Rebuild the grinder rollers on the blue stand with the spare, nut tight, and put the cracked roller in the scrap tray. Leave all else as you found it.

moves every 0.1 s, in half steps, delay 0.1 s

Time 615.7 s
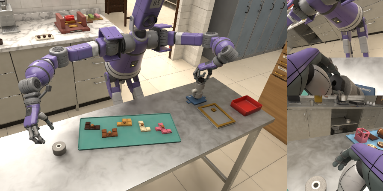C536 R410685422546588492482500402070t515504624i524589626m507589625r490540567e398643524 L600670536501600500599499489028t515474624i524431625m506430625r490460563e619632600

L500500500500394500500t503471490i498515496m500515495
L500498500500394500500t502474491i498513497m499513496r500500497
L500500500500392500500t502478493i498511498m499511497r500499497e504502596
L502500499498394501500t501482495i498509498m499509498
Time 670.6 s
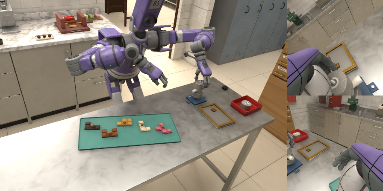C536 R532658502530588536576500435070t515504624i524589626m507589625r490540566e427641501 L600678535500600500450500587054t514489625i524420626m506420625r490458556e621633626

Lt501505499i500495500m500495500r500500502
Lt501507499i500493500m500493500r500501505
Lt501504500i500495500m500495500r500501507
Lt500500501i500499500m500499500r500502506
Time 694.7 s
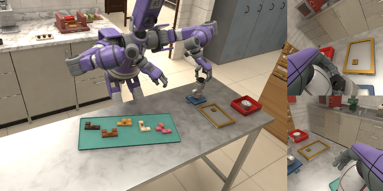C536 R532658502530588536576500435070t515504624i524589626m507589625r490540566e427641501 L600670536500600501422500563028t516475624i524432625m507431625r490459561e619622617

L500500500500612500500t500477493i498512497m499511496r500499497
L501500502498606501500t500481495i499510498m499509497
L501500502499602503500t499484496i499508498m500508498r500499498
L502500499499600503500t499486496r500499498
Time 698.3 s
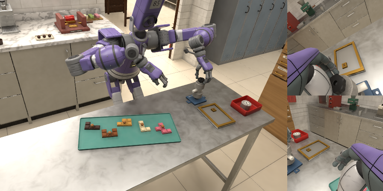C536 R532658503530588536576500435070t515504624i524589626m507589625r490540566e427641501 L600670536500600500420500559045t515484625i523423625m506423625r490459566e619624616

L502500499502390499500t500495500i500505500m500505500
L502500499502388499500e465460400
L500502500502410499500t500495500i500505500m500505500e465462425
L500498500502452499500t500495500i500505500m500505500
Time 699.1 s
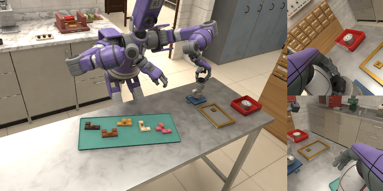C536 R532658503530588536576500435070t515504624i524589626m507589625r490540566e427641501 L600670536500600500402500480033t515478625i524431626m506430626r490459566e612614595

L500500500500564500500t503466487i498515495m499515494
L501500502500598500500i498515496r500500497e527516584
L501500502500608500500t502468488i498517495m500516494r500500497
L501500502500612500500t502469489i498516496m500515495
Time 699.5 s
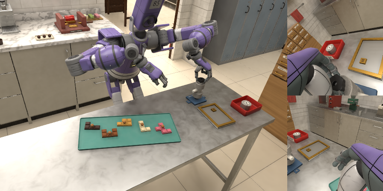C536 R532658503530588536576500435070t515504624i524589626m507589625r490540566e427641501 L600670536500600500405500532028t516475624i523431625m506431625r490459563e616616605

L503500501500614500500t501472491i499515496m500514496r500500497
L501500502498608501500t500476492i499512497m500511496r500500497
L501500502499604503500t499480495i499510498m500509497
L500500500501602502500t499486496i499507498m500507497r500499497
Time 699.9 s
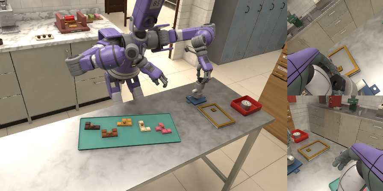C536 R532658502530588536576500435070t515504624i524589626m507589625r490540566e427641501 L600670536500600501468500595029t516475624i524431625m506431625r490459558e620629629

L502500499500600500500t499489497i499506498m500506498
L502500499498598501500t499490498i499506499
L500500500499600503500t500487497i499508498m500507498r500499499
L500500500501602502500t501478494i498512497m499511496
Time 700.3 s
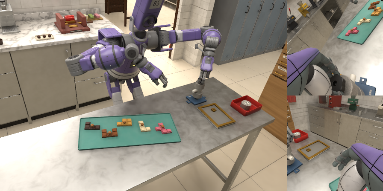C536 R532658502530588536576500435070t515504624i524589626m507589625r490540566e427641501 L600670536501600500533500595030t515476624i524431625m507431625r490458556e620633631

L502500499501604502500t501473491i498514496m499514495e503494434
L502500499500610500500
L500500500500610500500t501474492r500499500
L500500500500610500500t501475492e488492401
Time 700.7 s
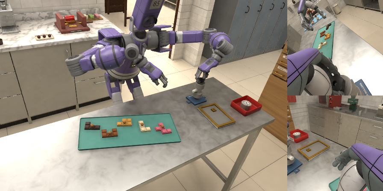C536 R532658502530588536576500435070t515504624i524589626m507589625r490540566e427641501 L600670536500600500590500543029t515475624i524431625m506431625r490458556e621633618

L500500500500612500500t501476493m500513496
L500500500501610497500t501477493i499512497m500512496e473484399
L500500500501606497500t501479494i499511497m500511496
L499500498501598497500t501480495i499510498m500510497e467470431
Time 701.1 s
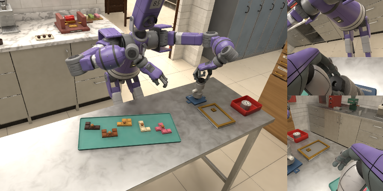C536 R532658502530588536576500435070t515504624i524589626m507589625r490540566e427641501 L600670536499600499589500454029t515476624i524432625m506431625r490457556e616631592

L500500500502580499500t500488497i499506498m500506498e466448448
L500500500501540497500t500498500i500501500m500501500
L500500500499490498500t500501500i500499500m500499500e499484509
L501500502499438498500i500498500m500498500
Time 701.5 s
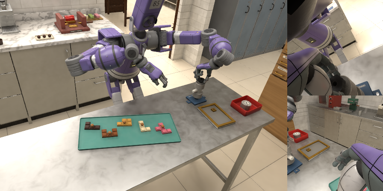C536 R532658502530588536576500435070t515504624i524589626m507589625r490540566e427641501 L600670536500600500568500427031t515477625i524431625m506431625r490457556e612624586

L501500502499402498500t500501500i500498500m500498500e528500565
L500500500500390500500t500502500i500497500m500498500
L500500500501386502500t500507500i500493500m500494500r500501503e527502594
L501500502500386500500t500506500i499494500r500501505
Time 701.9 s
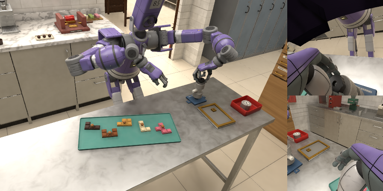C536 R532658502530588536576500435070t515504624i524589626m507589625r490540566e427641501 L600670536501600500599499488036t515479625i524428625m506428625r490457556e616624598

L501500502500388500500t500504500r500501505
L500498500498386501500t501500500r500501505
L500498500498390501500r500501505
L500498500498398501500r500502504
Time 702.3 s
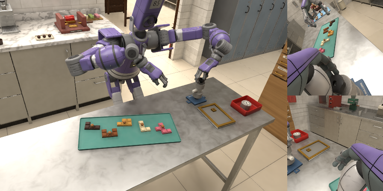C536 R532658502530588536576500435070t515504624i524589626m507589625r490540566e427641501 L600670536501600501574499567045t515484625i523423625m506423625r490458562e620625619

L500500500498406501500r500501503e497514556
L498500501498408501500e500524532
L498500501498408501500e502522512
L500500500500404500500e503510491
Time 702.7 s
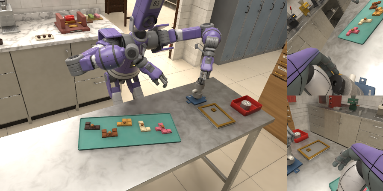C536 R532658502530588536576500435070t515504624i524589626m507589625r490540566e427641501 L600670536500600501504499600045t515483625i523423625m506423625r490460566e620630632

L501500497500400500500e505498469
L501500497499400498500
L501498497499394498500
L499498498500390500500
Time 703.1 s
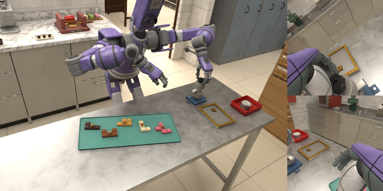C536 R532658503530588536576500435070t515504624i524589626m507589625r490540566e427641501 L600670536500600500442500582045t515483625i523423625m506423625r490460566e620628626

L499500498500386500500e480450393
L500502500502388499500t500495500i500504500m500504500
L500500500504388499500i500505500m500505500e463452401
L500500500504404499500t500495500m500505500e463458420
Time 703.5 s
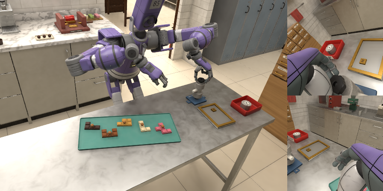C536 R532658502530588536576500435070t515504624i524589626m507589625r490540566e427641501 L600670536499600499401499512041t515481625i523425625m506425625r490460566e617620605

L500498500501448497500t500495500i500505500m500505500
L501500502502484499500t500495500i500505500m500505500
Lt500496499i500501500m500502500
Lt501479494i499508498m500508497r500500498
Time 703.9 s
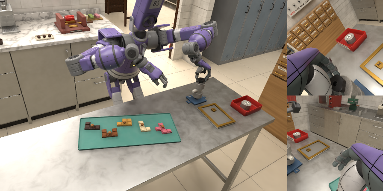C536 R532658503530588536576500435070t515504624i524589626m507589625r490540566e427641501 L600670536500600500402500478032t515478625i523430625m506430626r490460566e612615594

L500500500500518500500t503465487i498515496m499514494r500500497
L501500502500560500500t503465486i498516495m499515493
L503500501500596500500t503465487i498517495m499517494r500500497e527512582
L503500501500608500500t502467488m500516494r500500497
